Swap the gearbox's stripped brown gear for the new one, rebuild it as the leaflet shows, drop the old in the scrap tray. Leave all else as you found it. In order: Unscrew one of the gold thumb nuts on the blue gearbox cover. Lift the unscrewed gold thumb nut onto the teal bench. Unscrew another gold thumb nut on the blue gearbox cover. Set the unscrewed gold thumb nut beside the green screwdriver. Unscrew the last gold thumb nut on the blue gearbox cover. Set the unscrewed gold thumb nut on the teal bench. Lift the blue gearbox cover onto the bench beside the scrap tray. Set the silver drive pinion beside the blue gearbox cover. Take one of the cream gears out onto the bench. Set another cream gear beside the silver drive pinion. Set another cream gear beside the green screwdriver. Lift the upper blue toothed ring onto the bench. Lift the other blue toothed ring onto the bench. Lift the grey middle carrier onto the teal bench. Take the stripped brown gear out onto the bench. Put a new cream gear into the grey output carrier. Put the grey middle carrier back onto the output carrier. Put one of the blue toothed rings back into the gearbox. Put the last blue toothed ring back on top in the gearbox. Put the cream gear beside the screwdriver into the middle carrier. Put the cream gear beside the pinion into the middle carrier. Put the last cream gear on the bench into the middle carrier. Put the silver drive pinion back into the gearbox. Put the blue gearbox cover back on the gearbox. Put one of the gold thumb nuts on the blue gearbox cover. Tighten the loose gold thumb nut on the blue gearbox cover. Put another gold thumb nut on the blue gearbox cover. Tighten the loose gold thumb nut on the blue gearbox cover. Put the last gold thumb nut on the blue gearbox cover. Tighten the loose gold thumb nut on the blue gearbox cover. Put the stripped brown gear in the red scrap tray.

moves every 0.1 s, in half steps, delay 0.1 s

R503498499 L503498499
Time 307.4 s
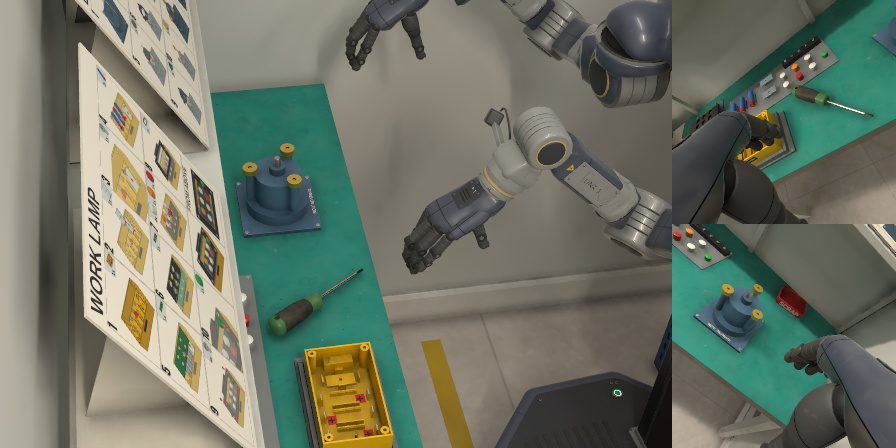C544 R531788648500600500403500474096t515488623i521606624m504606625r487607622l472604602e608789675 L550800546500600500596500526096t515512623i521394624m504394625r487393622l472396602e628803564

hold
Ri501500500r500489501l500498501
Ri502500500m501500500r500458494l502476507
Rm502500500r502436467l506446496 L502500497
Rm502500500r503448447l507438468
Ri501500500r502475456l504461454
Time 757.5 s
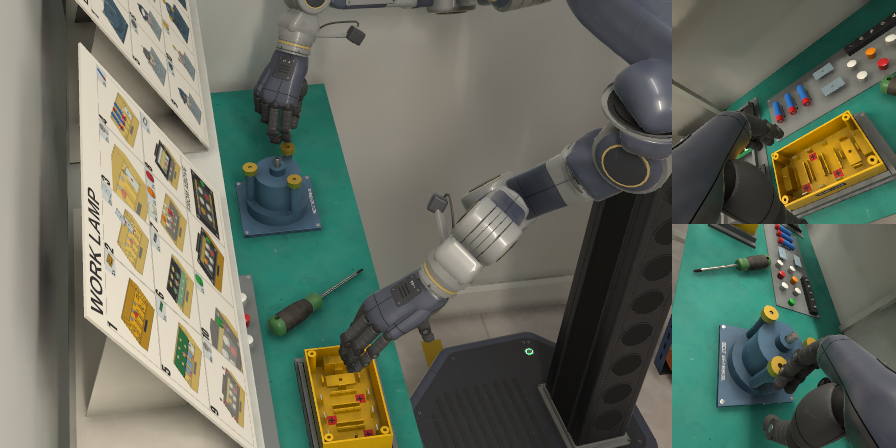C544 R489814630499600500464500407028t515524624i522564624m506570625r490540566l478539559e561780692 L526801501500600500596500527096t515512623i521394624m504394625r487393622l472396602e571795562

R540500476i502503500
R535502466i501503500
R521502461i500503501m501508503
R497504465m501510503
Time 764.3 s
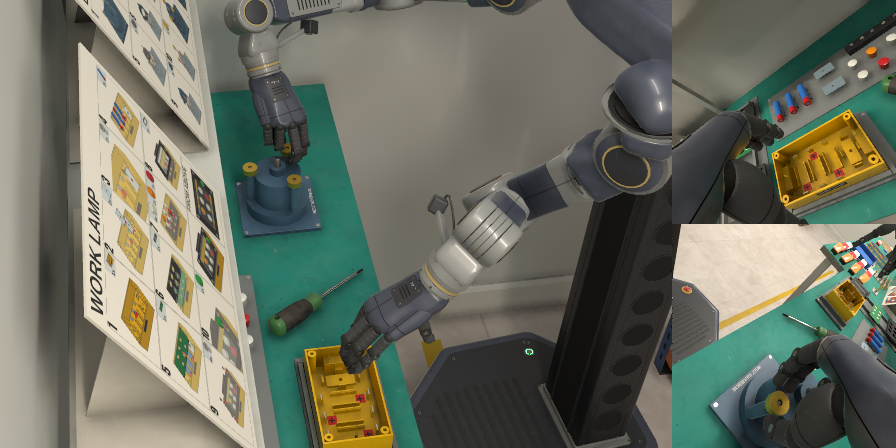C544 R488815620500600500549500413030t515525624i523570626m506570626r490540566l479539559e535772683 L526801501500600500596500527096t515512623i521394624m504394625r487393622l472396602e571794562

hold
Rt500504500i500494500m500494500
R501498498500502500500
R503498499500506500500i500494500m500494500
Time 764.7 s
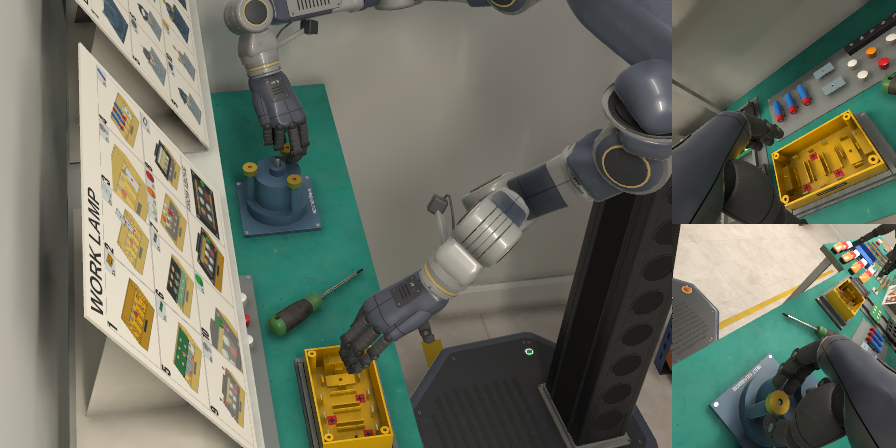C544 R488815620500600500548500412026t515526624i523567626m506567626r490540566l479539559e535772683 L526801501500600500596500527096t515512623i521394624m504394625r487393622l472396602e571794562

R503500499500510500500t500504501
R504500498500522500500t499500500e515504510
R502498497500538500500t501513496i499493497m500493497r500500498l500500499
R503500499500568500500t503525490i498487495m499488494r500500497l500500497
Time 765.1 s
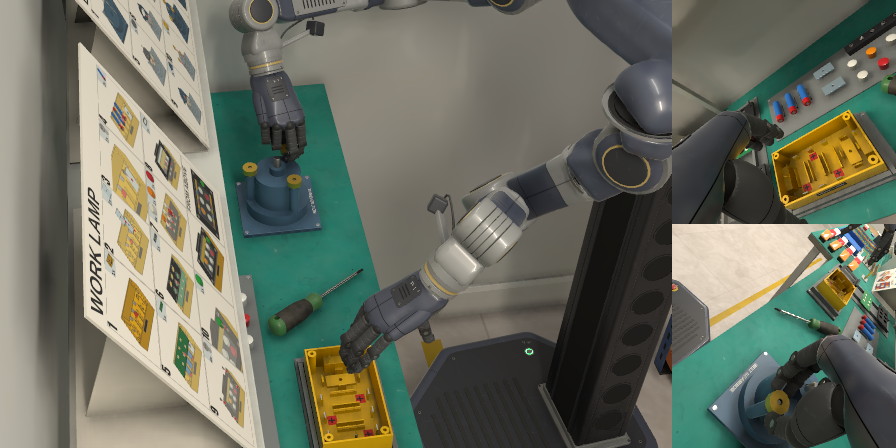C544 R488815620500600500536500407020t514528625i523563626m506563626r490540566l479539559e537772684 L526801501500600500596500527096t515512623i521394624m504394625r487393622l472396602e571794562

R503500499500596500500t504524491i499489496m499490495l501500497e580538524
R504498498500608500500t504522493i499489497m499490496r500500497
R505498496500610500500t503516494r500500497l501501498
R505498496502610501500t504514495m500493497l500500498
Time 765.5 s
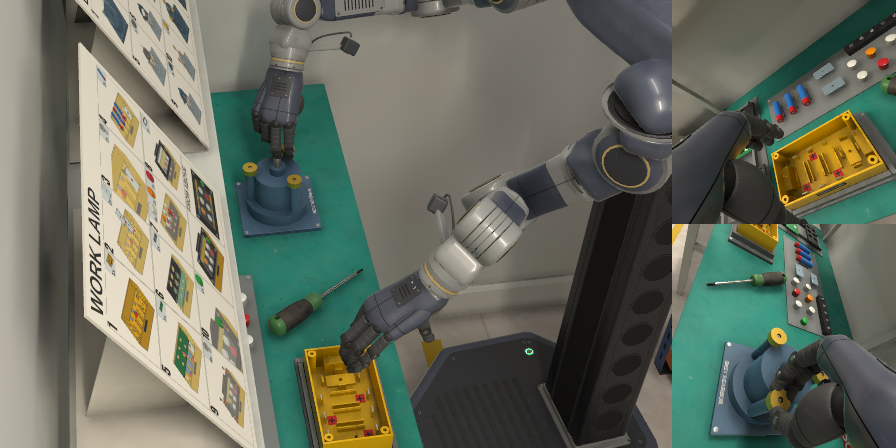C544 R488815620500600500467500406010t513534623i524560625m506559624r490540562l479540556e553779689 L526801501500600500596500527096t515512623i521394624m504394625r487393622l472396602e571795562

R503500495502608501500t504512497i498493498m500495498r500500497l500500498
R503498495500608500500t504508498i498495498m500497499l500500498
R503498495500610500500t504506499i499497499m500498500r500501497l500501498
R502498497502612501500t505504499i500498499m500499499l500501498
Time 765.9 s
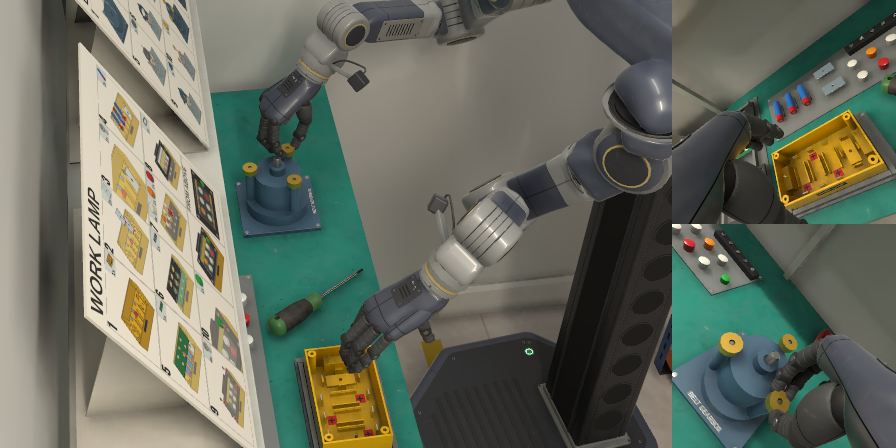C544 R488815620501600500408500460014t512531624i523560625m506560624r490540559l479540553e564790683 L526801501500600500596500527096t515512623i521394624m504394625r487393622l472396602e571794562

R502498497502612501500t505503500m500499500e457540421
R502500497503610499500t506503500i499499500r499501500l500500501
R502500497503604499500t507506499i499498500m500497499r499501501e425510429
R504500498503566499500t503509498m500495498r500501500l500500501
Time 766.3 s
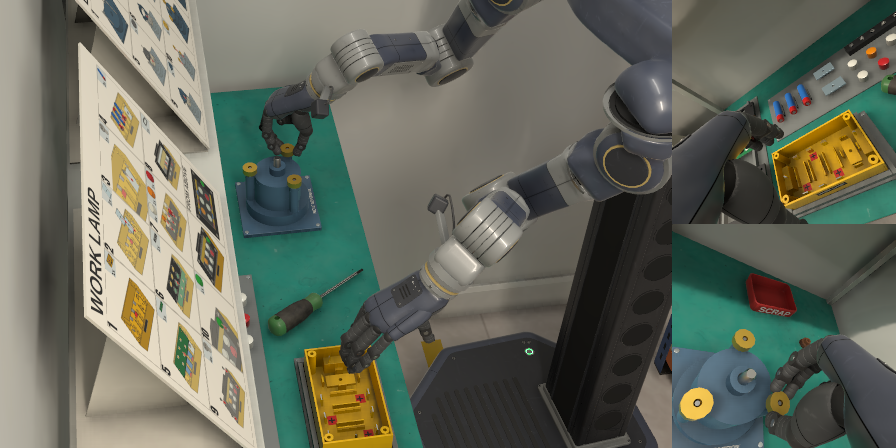C544 R488815620500600499405500531018t514528624i524560625m506562626r490541558l479541552e557799667 L526801501500600500596500527096t515512623i521394624m504394625r487393622l472396602e571794562

R504500501503524499500t502507498r500501499l500500499
Rt499503499i500499499m500495498r500501499
Rt498503499r500500501l501500500
R504500501m500496498r500500501
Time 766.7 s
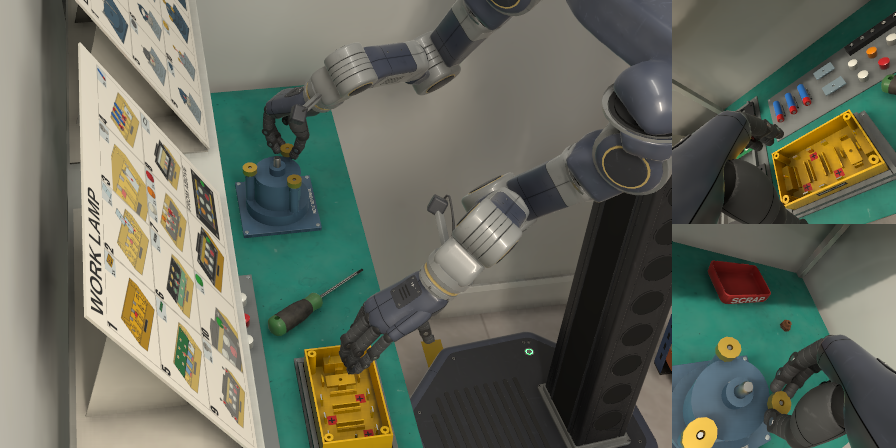C544 R488815620500600500418500557017t517530624i524561625m506563626r490542558l478541552e551799661 L526801500500600500596500527096t515512623i521394624m504394625r487393622l472396602e571795562

Rt500501500i500499500m500499500l500500501
R504496501501502498500t500499500i500500501m500501500r500500499l499500500
R504488501t500498500i500502500m500502500
R503478499500498500500t500497500i499503500m500503500
R503472499t500496500i499504500m500504500
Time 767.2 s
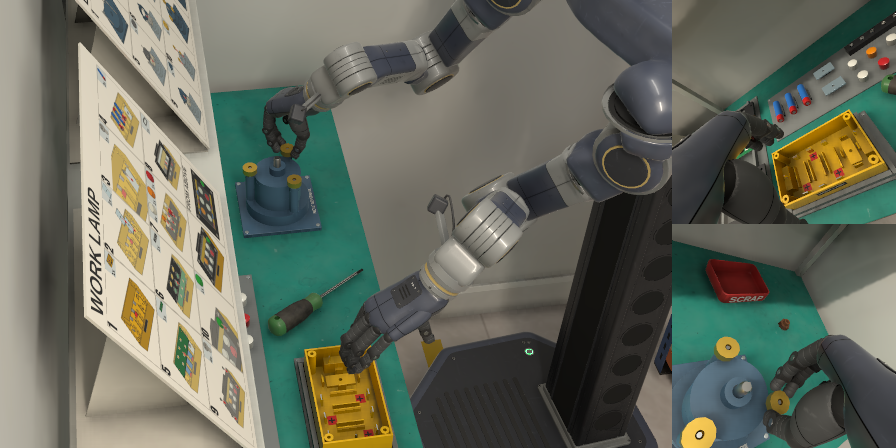C544 R488815620500600500419500558020t517529624i524562626m506564626r490542558l478541553e550799661 L526801500500600500596500527096t515512623i521394624m504394625r487393622l472396602e571795562

R503474499t499497500i500507500m500505500r500500502l501499502
R501484498l501499503
Rt498499500r500498506
Ri500501500r500499505
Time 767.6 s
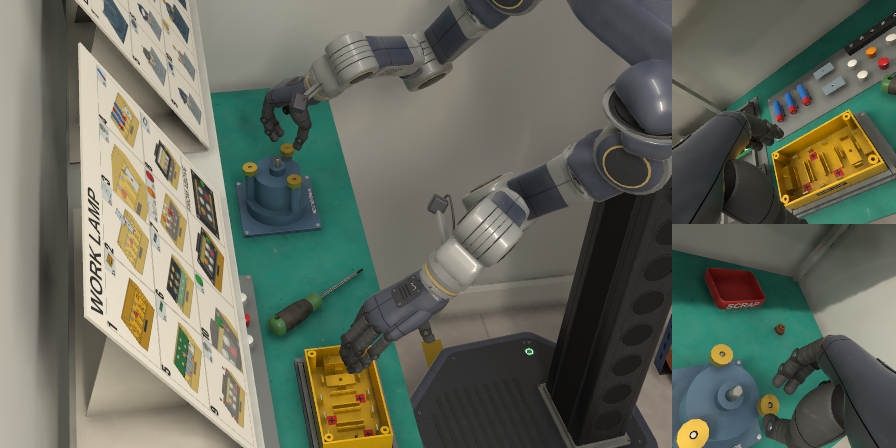C544 R488809620500600500418500557029t517525624i524569625m506569626r490542559l478540554e547798661 L526801501500600500596500527096t515512623i521394624m504394625r487393622l472396602e571794562

Rt499499500r500499505l500500502
Rr500500501
Rt500496501i500505501m500496497
Rt499485502i497517502m499483486l501500502
